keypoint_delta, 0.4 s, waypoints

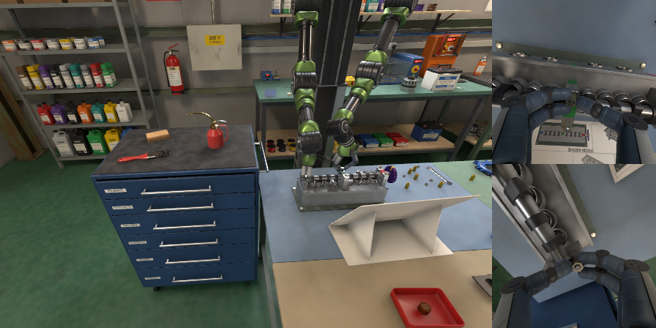R 262 648 853, 1 100 0, -33 1 -94, 6, tips 0 -10 130, 12 14 131, -12 12 131. L 448 648 909, 1 100 0, 99 -1 10, 5, tips 0 11 130, 12 -12 131, -12 -10 131. Base. Camera 802, -1 56 83, 100 2 0

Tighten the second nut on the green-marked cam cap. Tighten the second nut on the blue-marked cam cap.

R503500498509500482488499517t500506495i500491497m500491496 L500500497490499484509499516t500495497i500506498m500504498 B500500500
